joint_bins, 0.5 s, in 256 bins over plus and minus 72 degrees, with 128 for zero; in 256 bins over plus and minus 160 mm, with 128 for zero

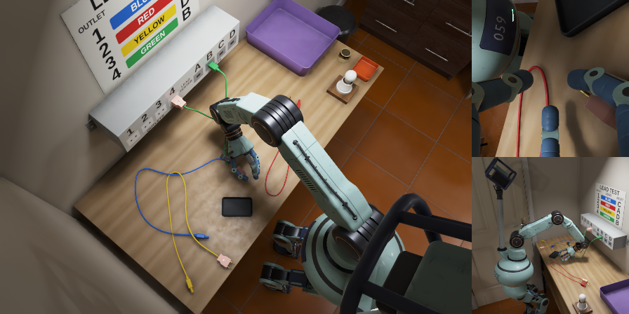R joints 30 53 85 11 91 2, 300 -153 830, -64 53 -55, 43 -35 -84, 37, tips 0 -27 147, 23 13 147, -23 13 147. Torso joints 242. Base. Camera 267 280 1978, 9 -38 -92, -94 -33 4

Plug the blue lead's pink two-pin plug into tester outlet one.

126 142 96 130 145 133 67 128 128 128 128 128 128 128 128 128 128 128 128 128
